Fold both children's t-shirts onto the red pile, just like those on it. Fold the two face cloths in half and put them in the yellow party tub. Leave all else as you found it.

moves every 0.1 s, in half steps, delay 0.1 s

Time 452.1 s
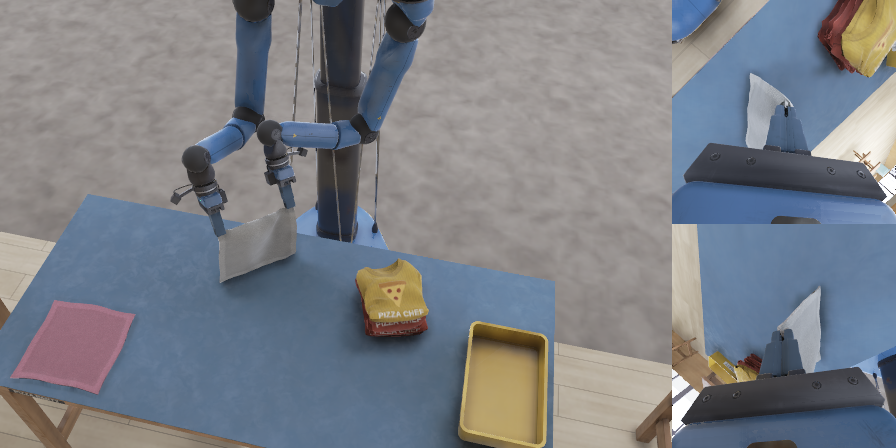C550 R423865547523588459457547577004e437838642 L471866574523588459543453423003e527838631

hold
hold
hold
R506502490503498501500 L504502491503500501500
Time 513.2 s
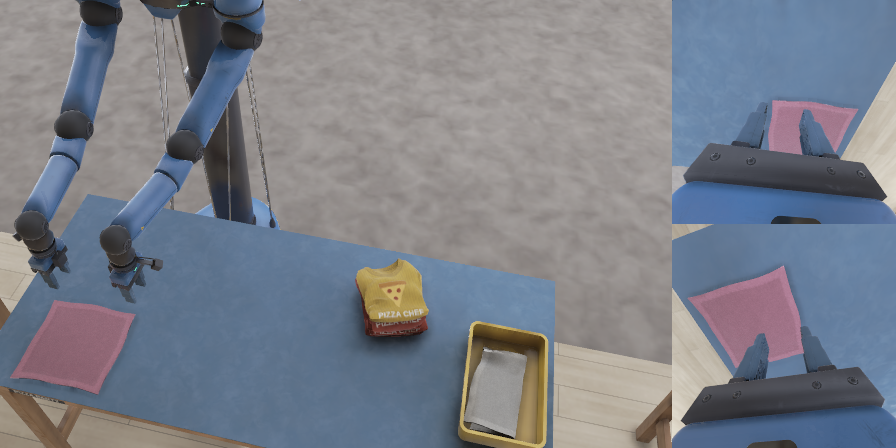C550 R311877515500600500529500596046e321806594 L366877504500600500473500404047e401807576

B500477500
B500481499
B500485500
B500488500
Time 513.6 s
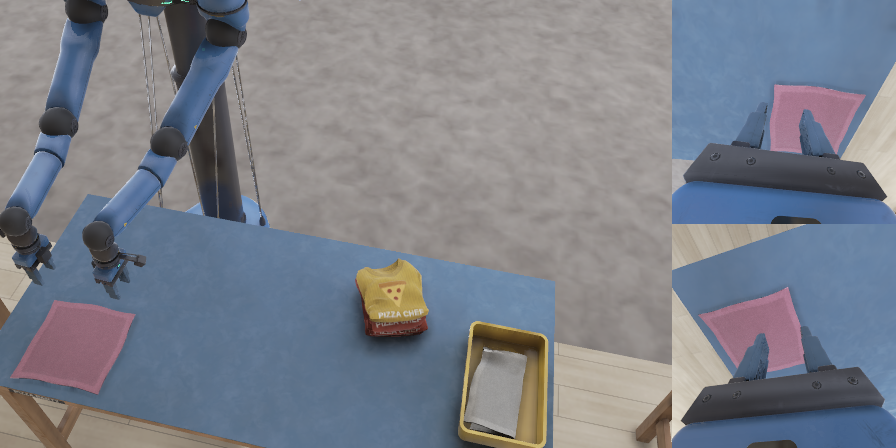C550 R300877518500600500529500596046e311806596 L355877507500600500473500404047e390807578

B501492500
hold
hold
hold
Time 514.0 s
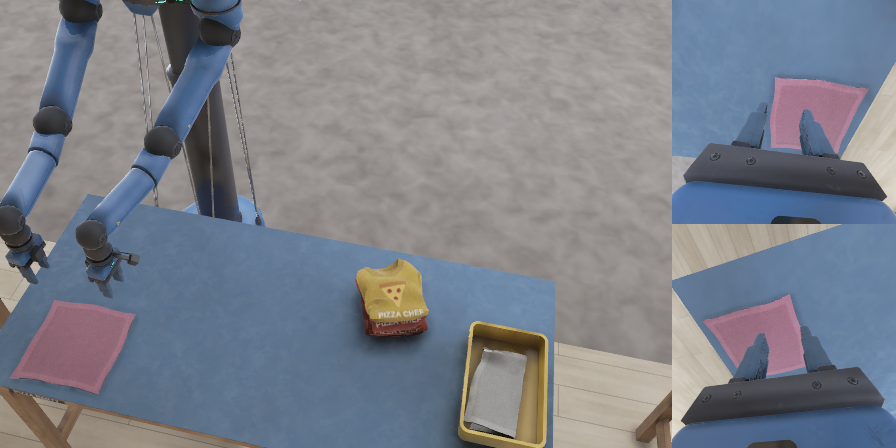C550 R297877519500600500529500596046e307806597 L352877508500600500473500404047e387807579

hold
hold
hold
hold
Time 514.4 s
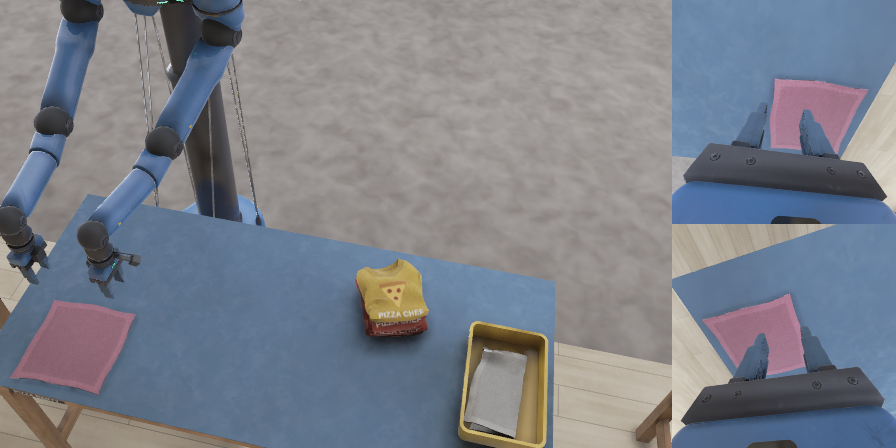C550 R297877518500600500529500596046e307806597 L352877507500600500473500404047e387807579

hold
hold
hold
R496490500500498500492 L495490503500498500492
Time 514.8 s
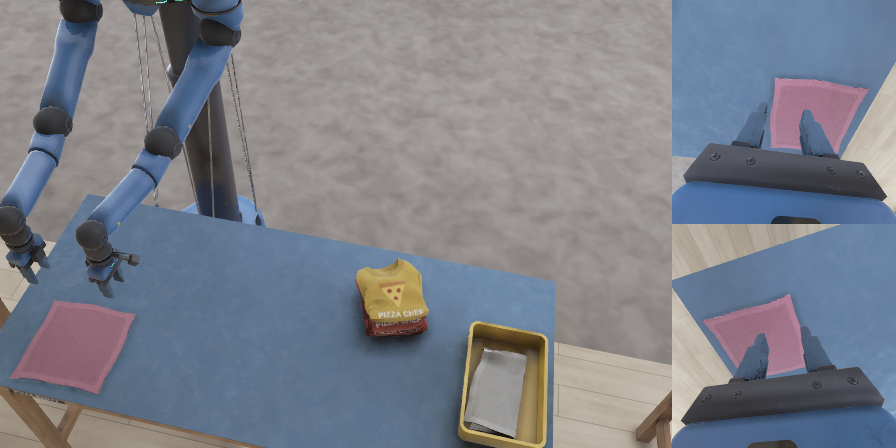C550 R297877518500600500529500596046e307806597 L352877507500600500473500404047e387807579

R489482501 L489482506
R486478503500498500500 L488478507
R486482503 L488480507500498500500
R491488500500498500494 L493488504500498500493
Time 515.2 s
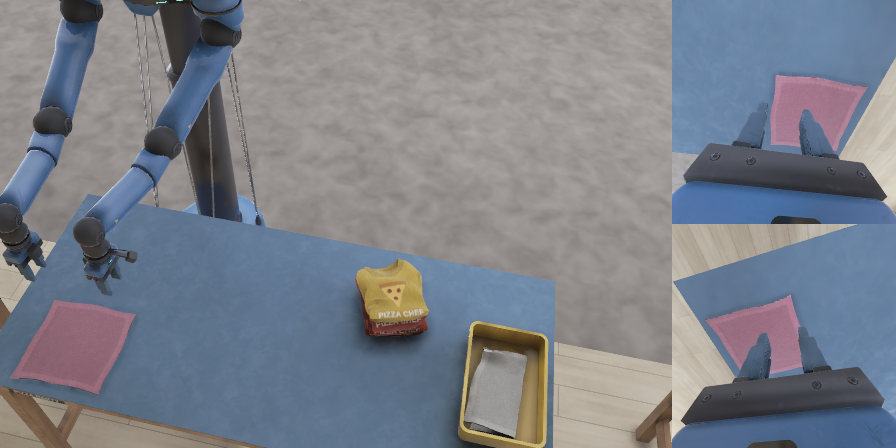C550 R295874518500600500527500596038e306807597 L350874508500600500474500403039e386808579

hold
hold
hold
hold
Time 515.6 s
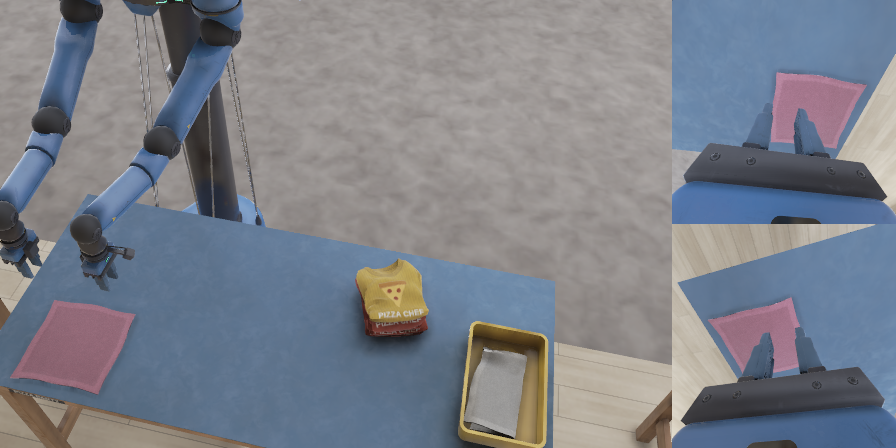C550 R294873518500600500527500596032e306807597 L349873509500600500475500403032e386808580

hold
hold
hold
R501502502 L501502502
R501510502e500512500 L501510502e500512500
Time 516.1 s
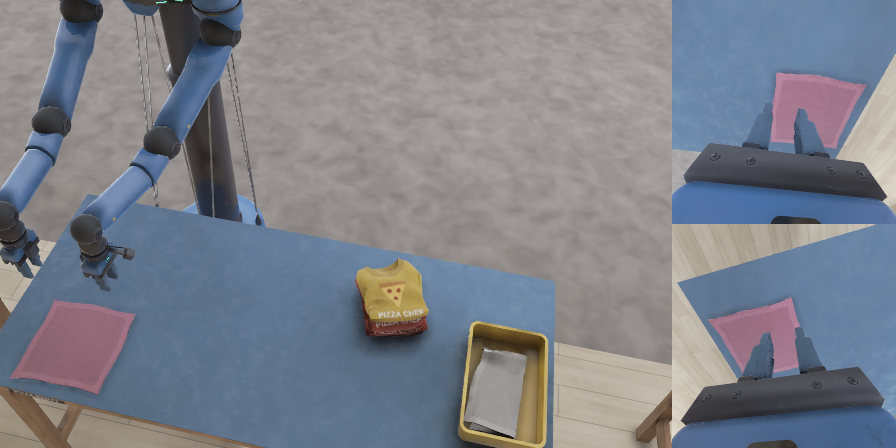C550 R294873518500600500527500596032e306807597 L349873509500600500475500403032e386808580

R500522500e500524500 L500522500e500524500
R500534500e500536500 L500532500e499534498
R500544500e500538500 L500542500e499538498
R500550500e501534497 L500548500e499536498
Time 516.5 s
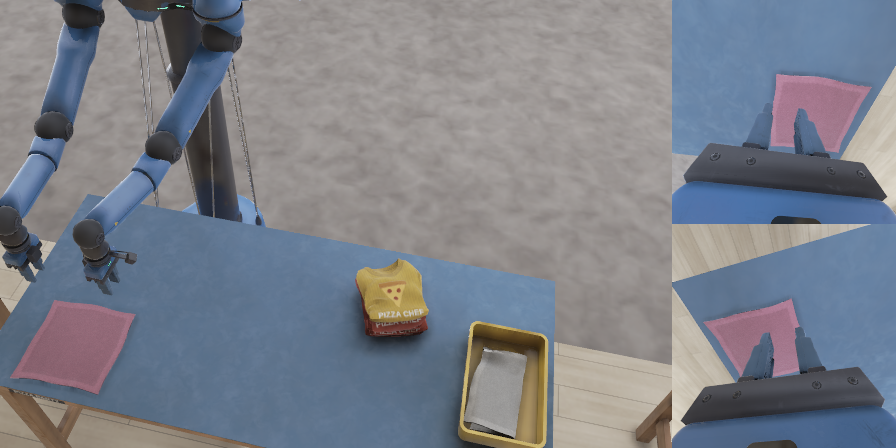C550 R294879519500600500527500596032e306811597 L349879509500600500475500403032e386813580

R500544500e499534498 L500544500e499534498
R500536500e500536500 L500538500e499536498
R500532500e500540500 L501534502e500538500
R500536500e500540500 L501536502e500540500
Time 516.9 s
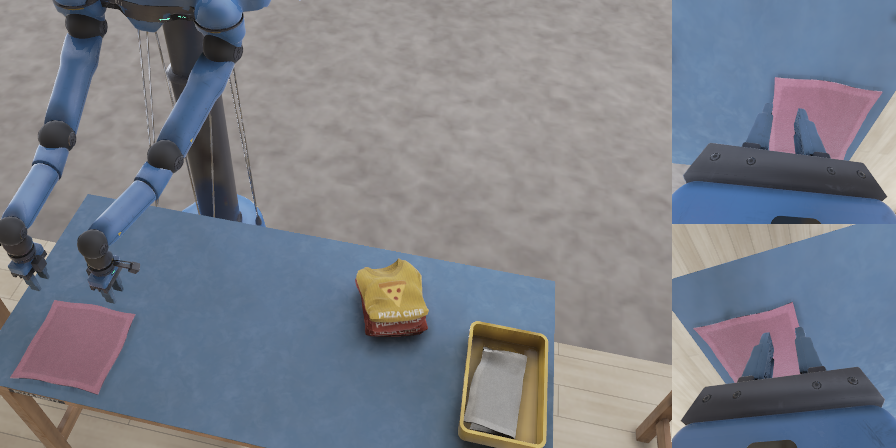C550 R294889519500600500527500596032e306819597 L349889509500600500475500403032e386821580

R500540500e500540500 L500540500e500538500
R500540500e500540500 L500542500e500540500
R500540500e500540500 L500538500e500540500
R501536502e500540500 L501536502e500540500
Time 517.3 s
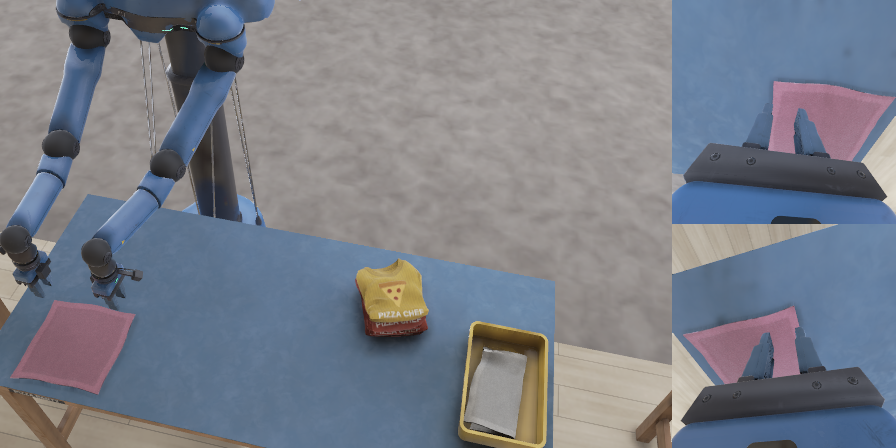C550 R294898518500600500527500596032e306828597 L349898509500600500475500403032e386830580

R501534502e500538500 L501534502e500538500
R500534500e500536500 L500536500e500536500
R500538500e500538500 L500538500e499538498
R500538500e500540500 L500536500e500540500
